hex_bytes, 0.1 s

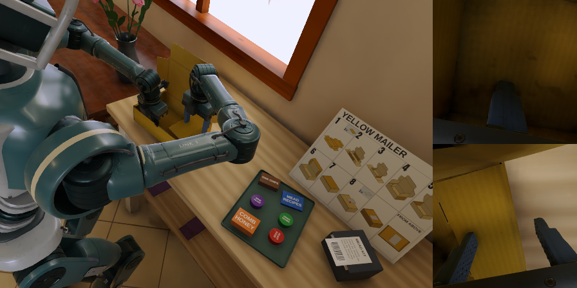R 51 672 723, 1 100 -1, 77 -1 -63, 72. L -98 757 801, 11 98 13, 76 0 -65, 0. Base. Camera 773, 13 71 69, 98 -18 0

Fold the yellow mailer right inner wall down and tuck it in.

7FC7E48957EE8017FB732800800800800800800FF3800800800
